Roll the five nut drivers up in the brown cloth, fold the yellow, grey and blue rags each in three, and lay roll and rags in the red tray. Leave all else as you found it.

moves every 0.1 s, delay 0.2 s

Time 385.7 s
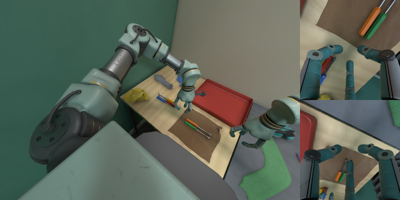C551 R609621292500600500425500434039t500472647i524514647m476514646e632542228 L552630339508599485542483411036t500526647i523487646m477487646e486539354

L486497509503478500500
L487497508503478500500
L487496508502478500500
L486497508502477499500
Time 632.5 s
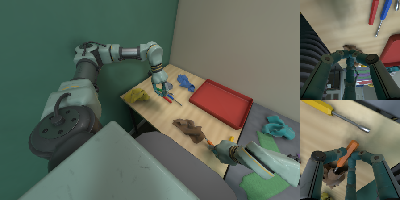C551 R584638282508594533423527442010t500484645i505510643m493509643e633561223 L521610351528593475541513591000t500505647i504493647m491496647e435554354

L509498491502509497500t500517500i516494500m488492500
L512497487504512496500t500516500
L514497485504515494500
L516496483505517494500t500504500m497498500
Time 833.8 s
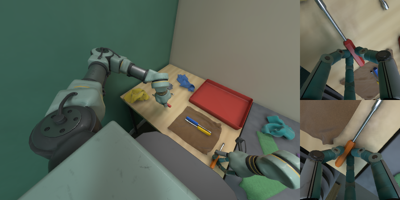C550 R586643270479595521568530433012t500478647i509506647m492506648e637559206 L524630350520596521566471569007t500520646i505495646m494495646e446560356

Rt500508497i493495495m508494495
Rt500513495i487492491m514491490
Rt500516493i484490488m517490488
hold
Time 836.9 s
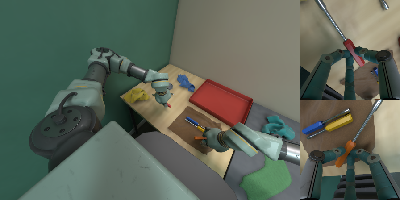C551 R572633293502596529494529404007t500480646i506505646m495505647e628562238 L524630350520596521566471569007t500520646i505495646m494495646e446560356

R488502526501522500500
R488502526501522499500
R488502526501522499500
R488502524500521500500 L500498498
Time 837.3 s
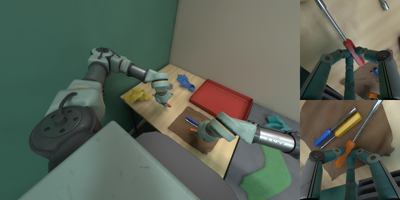C551 R568634302510596527468528410007t500480646i506505646m495505647e620565250 L524630350520596521566471569007t500520646i505495646m494495646e446560356

R489502523500519500500e477502525
R491504518500516500500e481497521
R494505514501512500500e485496516
R496509507501507500500e489502510
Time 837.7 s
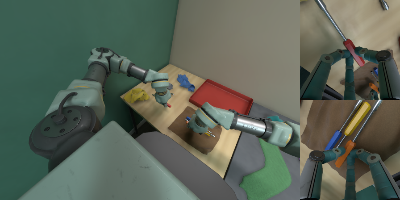C551 R564635311517596523445529421007t500480646i506505646m495505647e612567260 L524630349520596521566471569007t500520646i505495646m494495646e446560356

R499509503e494502505
R500510500e496502503
R501509499500500500500e498500502
R500505499
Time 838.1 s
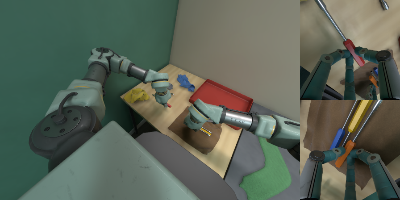C551 R562638315520596521437529428007t500480646i506505646m495505647e607566264 L524630349520596521566471569007t500520646i505495646m494495646e446560356

R500502499
hold
hold
hold
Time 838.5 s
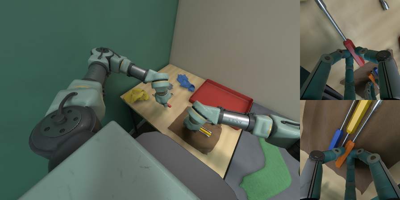C551 R562641315520596521437529428007t500480646i506505646m495505647e607566265 L524630349520596521566471569007t500520646i505495646m494495646e446560356

hold
hold
R501498498
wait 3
R500501499
R501503500
R502504501
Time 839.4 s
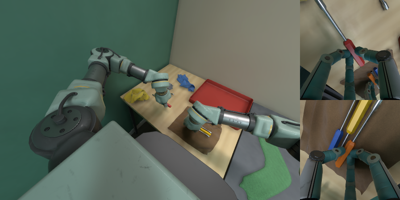C551 R562641315520596521437529428007t500480646i506505646m495505647e607566265 L524630349520596521566471569007t500520646i505495646m494495646e446560356

R503503501
R503502501
R504501502
hold
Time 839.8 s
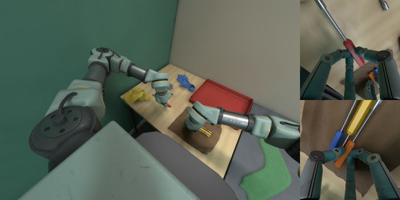C551 R563643316520596521437529428007t500480646i506505646m495505647e607567265 L524630349520596521566471569007t500520646i505495646m494495646e446560356

hold
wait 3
Rt500510496i491493493m509493493
Rt500503499i503500498m497500498
Rt500499500i511505500m488505500
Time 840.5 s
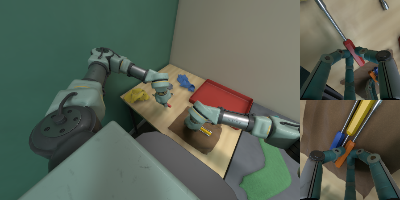C551 R564643317520596521437529428007t500480646i506505646m495505647e607567264 L524630349520596521566471569007t500520646i505495646m494495646e446560356

Ri512505501m487505501
Rt500499500i511504501m488504501
Ri506502501
Rt500499501i502501500m498501500
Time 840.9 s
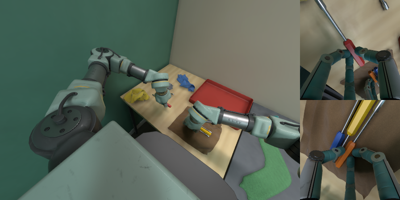C551 R564643317520596521437529428018t500479646i513509646m487509646e607567264 L524630349520596521566471569007t500520646i505495646m494495646e446560356

hold
hold
hold
hold
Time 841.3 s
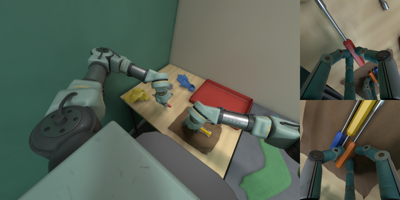C551 R564643317520596521437529428027t500478647i519511647m481511646e607567264 L524630349520596521566471569007t500520646i505495646m494495646e446560356

Rt500501499
hold
hold
hold
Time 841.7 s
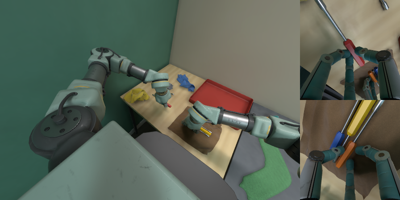C551 R564643317520596521437529428027t500479647i519511646m481511647e607567264 L524630349520596521566471569007t500520646i505495646m494495646e446560356

R499494498t500493500i506503500m494503500
R498489497
R498484495m495503500 L501499498
R500482494 L502499497
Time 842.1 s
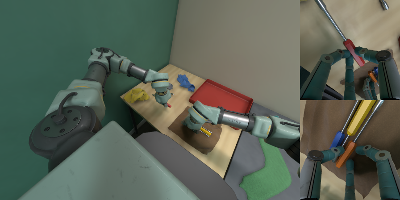C551 R564642317520596521437529428032t500476646i521512646m479512647e607567264 L524630349520596521566471569007t500520646i505495646m494495646e446560356

R506482491501502502500 L506499493
R514484488502504503500 L510499488
R525486483503506505500 L518500481500499500500
R533487479504508506500 L524501475
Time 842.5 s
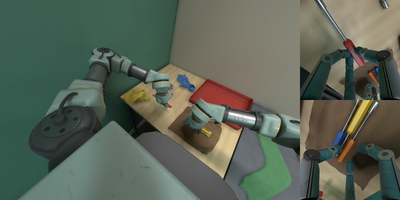C551 R564636315519596522435529429040t500472646i524514647m476514647e609563264 L525631348520596521566471569007t500520646i505495646m494495646e447560356

R539488476504509508500 L528501472
R541489475504510508500 L529501470
R541488475504510508500 L529501470501499500500
R540488475504510508500 L529501470
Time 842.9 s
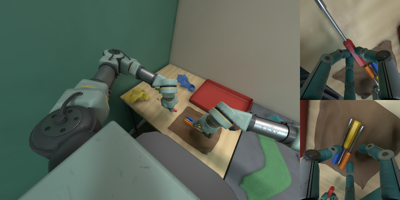C551 R576632308514596524427526437040t500472646i524514647m476514647e619563251 L534631340520596521565471570007t500520646i505495646m494495646e458562357

R539489476504510508500 L530501469500499500500
R536490479503509508500 L530502468
R532492485502509508500 L531502468
R528494489501508508500 L530503469
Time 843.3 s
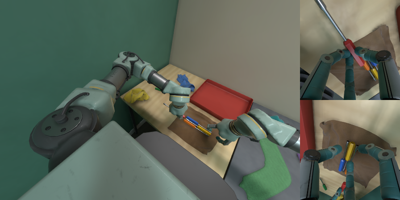C551 R590628300507596528417521448040t500472646i524514647m476514647e630563232 L544632330519596522565471571007t500520646i505495646m494495646e474564356

R526496491500508507500 L530503469
R525496491500507507500 L529503469
R525496491500507507500 L529502468e543502482
R525496491501507507500 L529502469e542497481
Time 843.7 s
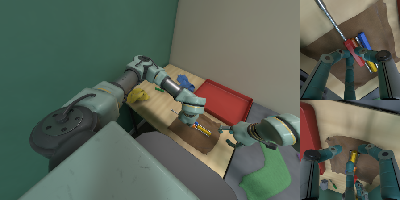C551 R600627296501596528410513457040t500472646i524514647m476514647e634564219 L555634319519596522564471571007t500520646i505495646m494495646e490567353

R524496492501507507500 L529502470e541493480
R522496492501507507500 L527502472
R518497494500506506500 L521504477
R513497495500504504500 L515505483e521500486
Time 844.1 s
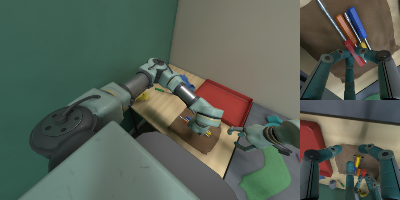C550 R609626293494595529406505465040t500472646i524514647m476514647e635565210 L566635308519596522564471571007t500520646i505495646m494495646e505566346

R506498498500502502500 L508507490e513499491
R502498499 L504509495e508500494
R500498499 L501510499e503504497
L500510500
